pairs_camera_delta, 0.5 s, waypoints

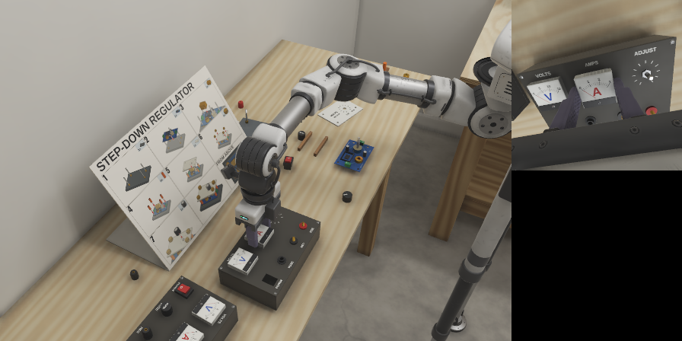R 8 136 1071, 3 72 69, 49 -61 62, 47. Base. Camera 930, -4 -72 -70

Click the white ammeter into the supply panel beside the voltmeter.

position x=+0 y=+9 z=+8 grip=-10 | base forward=+0 left=+0 turn_left=+0.0
